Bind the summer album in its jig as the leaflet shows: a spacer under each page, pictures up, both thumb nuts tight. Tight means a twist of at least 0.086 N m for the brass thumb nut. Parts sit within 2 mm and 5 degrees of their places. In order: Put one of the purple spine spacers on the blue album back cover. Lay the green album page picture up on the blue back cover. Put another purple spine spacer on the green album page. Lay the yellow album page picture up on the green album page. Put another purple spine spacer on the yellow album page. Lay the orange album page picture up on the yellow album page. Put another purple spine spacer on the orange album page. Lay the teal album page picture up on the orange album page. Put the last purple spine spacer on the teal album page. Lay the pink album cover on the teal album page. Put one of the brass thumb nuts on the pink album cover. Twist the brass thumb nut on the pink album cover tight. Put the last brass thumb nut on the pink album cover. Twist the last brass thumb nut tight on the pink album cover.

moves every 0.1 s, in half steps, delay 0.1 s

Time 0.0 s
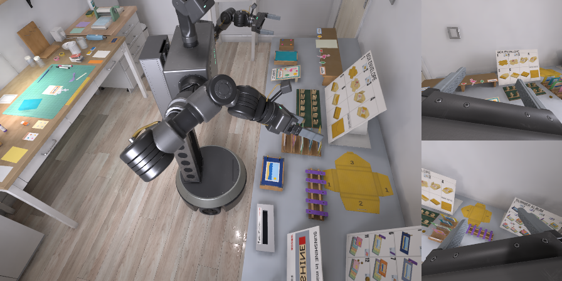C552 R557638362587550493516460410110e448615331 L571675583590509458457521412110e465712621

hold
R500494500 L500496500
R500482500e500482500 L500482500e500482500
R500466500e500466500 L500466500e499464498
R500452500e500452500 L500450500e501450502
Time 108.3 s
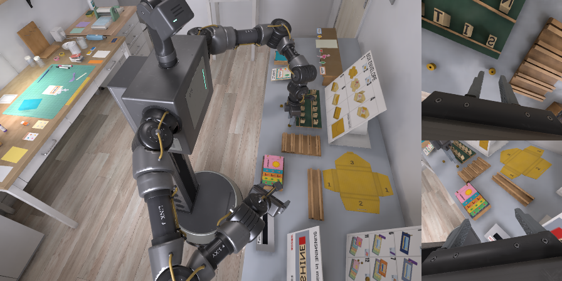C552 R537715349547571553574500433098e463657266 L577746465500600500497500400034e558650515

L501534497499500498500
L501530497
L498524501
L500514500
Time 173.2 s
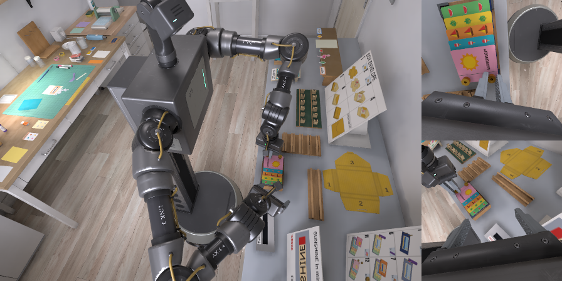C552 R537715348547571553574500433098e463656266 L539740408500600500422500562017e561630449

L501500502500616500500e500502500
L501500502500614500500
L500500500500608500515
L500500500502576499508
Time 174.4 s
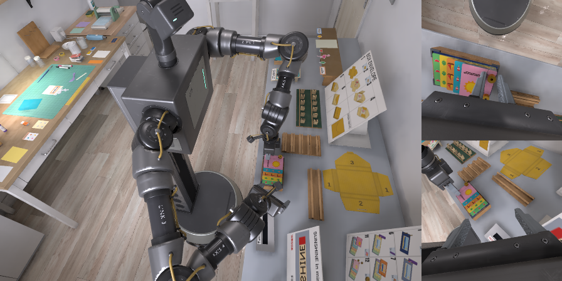C552 R537715349547571553574500433098e463656266 L539740408500600500518500598025e560628448

hold
L500500500500454500500
L500500500500408500500
L500500500500384500500
L500500500500382500500
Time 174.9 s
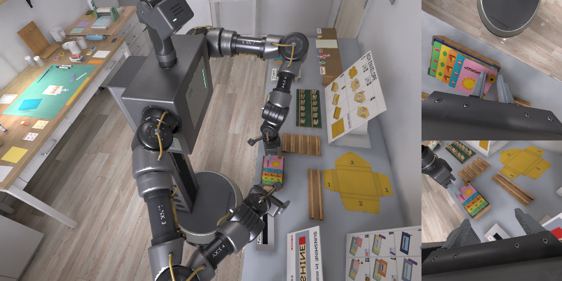C552 R537715349547571553574500433098e463656266 L539740408500600500488500599025e561630449

L501498502500382500500
L500500500500382500500
L500500500500384500500
L500500500500384500500
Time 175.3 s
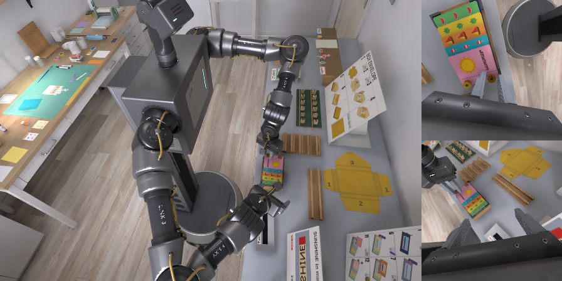C552 R537715349547571553574500433098e463656266 L540740408500600501419499558025e562635453

L500498500499382498500e503518512
L500500500499382498500
L500500500500382500500
L500500500500384500500
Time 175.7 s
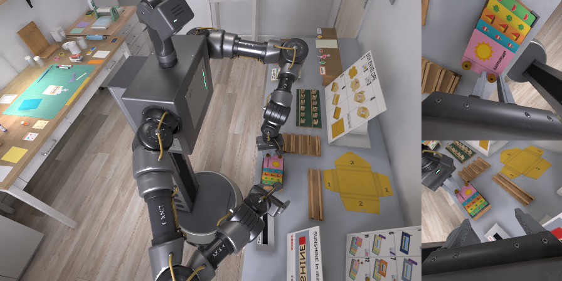C552 R537715349547571553574500433098e463656266 L540740408500600500402500481025e562640456

L500500500500384500500
L498500501500382500500e499518506
L498500501500382500500e500500500
L500500500500384500500e500494496
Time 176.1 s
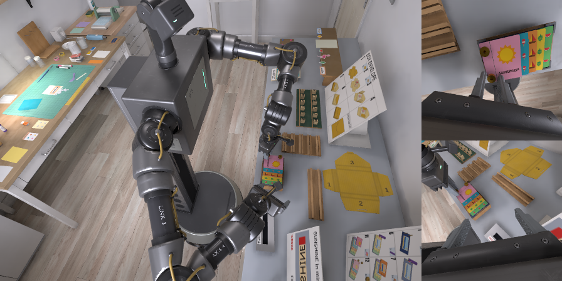C552 R537715349547571553574500433098e463656266 L540740408500600500448500415025e562645458

L500500500500382500500
L500500500500382500500e500500500
L501500502500384500500e500494496
L500500500500384500500
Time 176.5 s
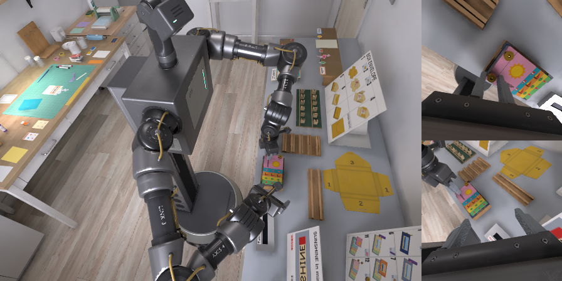C552 R537715349547571553574500433098e463656266 L540740408500600500527500404025e562645458

L500498500500382500500e500494496
L500500500500382500500
L500500500500384500500e499502498
L498500501500384500500e500500500
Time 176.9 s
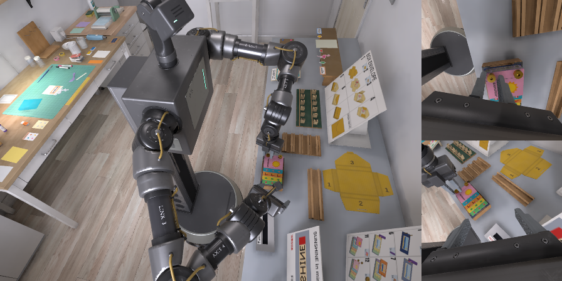C552 R537715349547571553574500433098e463656266 L540740408500600500589500454025e562644458

L500498500500382500500e500498500
L500500500500384500500
L500500500500382500500e500508504
L499500503500390500486e501492497
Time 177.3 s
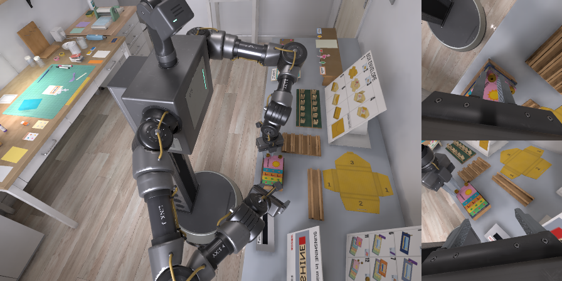C552 R537715349547571553574500433098e463656266 L540740408500600500594500533025e562645458

L500500500500434500500
L500500500500488500500
L500500500500548500500
L500500500500590500500
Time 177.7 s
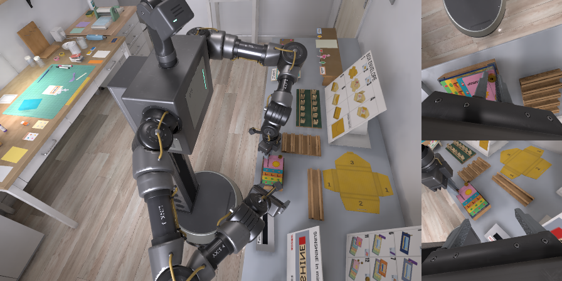C552 R537715349547571553574500433098e463656266 L540740408500600501569499573017e562644457

L500500500500612500500e500474488
L500500500500616500493
L500500500501616502500
L500500500501616502500
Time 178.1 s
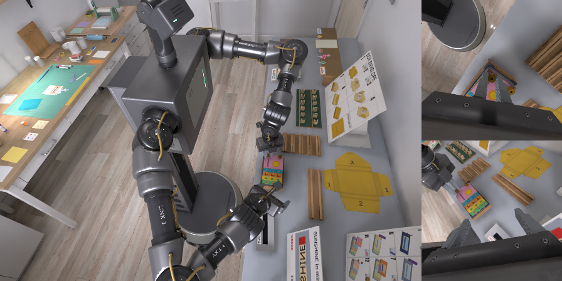C552 R537715349547571553574500433098e463656266 L540740408500600500599500512017e562640456

L500500500500614500500e498472485
L500500500500616500500
L500500500500616500500
L500500500500616500500
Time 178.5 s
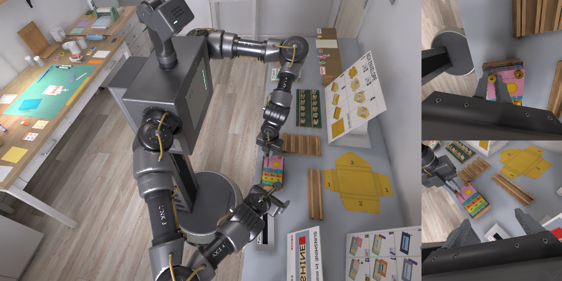C552 R537715349547571553574500433098e463657265 L540740408500600500577500437017e562636453

Re498500501 L500500500500616500500e495474484
L500500500500616500500
L500500500500616500500e499486491
L500500500500616500500e502498499
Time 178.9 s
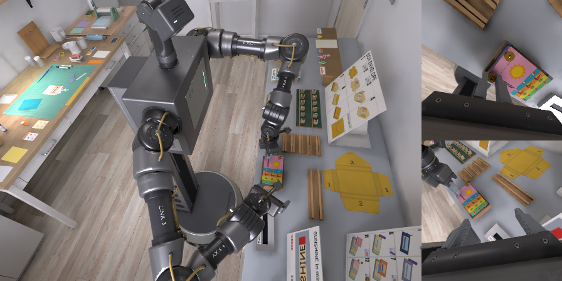C552 R537715349547571553574500433098e463657266 L540740408500600500508500400017e561631450

L501500502500614500500
L501500502500616500500e501502502
L500500500500616500500
L500500500500616500500e501504502
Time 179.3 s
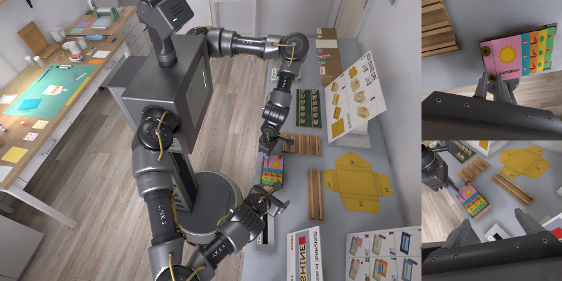C552 R537715349547571553574500433098e463656266 L540740408500600500433500426017e561630450

L500500500500616500500
Re501500502 L500500500500614500500e500500500
L500500500500616500500e502506503
L500500500500616500500
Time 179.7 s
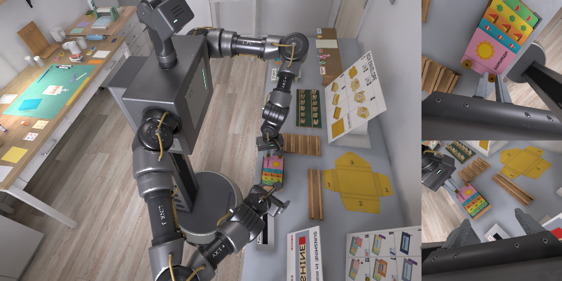C552 R537715349547571553574500433098e463657266 L540740408500600501400500497017e561630449

L500500500500614500500e502504503
L500500500500614500500
L498500501500616500500e500498500
L500500500500614500500e501502502
